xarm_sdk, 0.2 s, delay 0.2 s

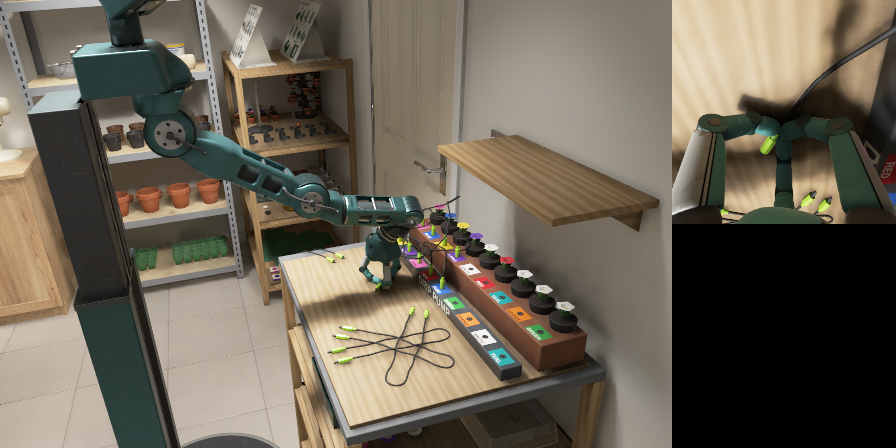R 558 17 10, 0 0 -100, 78 -63 0, 3, tips 0 -14 136, 3 2 136, -9 5 134. Base. Camera 115 -1185 808, 23 87 -43, 96 -28 -5
arm.set_servo_cartesian([558.0, 17.5, 10.2, -180.0, -0.1, 51.0])
arm.set_gripper_position(16)
arm.move_thumb(0.0, -14.4, 135.8)
arm.move_index(3.2, 1.8, 136.1)
arm.move_middle(-9.4, 5.4, 134.0)
base.move(0.0, 0.0, 0.0)

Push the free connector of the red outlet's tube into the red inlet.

arm.set_servo_cartesian([561.9, 16.1, 39.2, -177.9, 3.6, 36.8])
arm.set_gripper_position(0)
arm.move_thumb(0.0, -11.4, 134.8)
arm.move_index(-0.8, -0.2, 133.1)
arm.move_middle(-8.4, 5.5, 134.0)
